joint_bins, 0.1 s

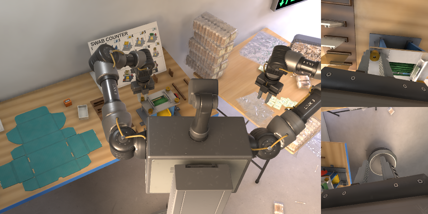R joints 140 53 -127 127 -77 25 22, 410 -370 312, 0 0 -100, -70 -71 0, 29. L joints 104 17 -126 90 -59 14 2, 566 186 125, 0 0 -100, 34 -94 -1, 22. Torso joints 740. Base. Camera -680 213 1557, 64 -6 -77, -4 -100 5

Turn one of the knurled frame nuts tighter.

128 128 128 128 128 128 128 67 128 128 129 127 126 128 96 37 128 128 128 128
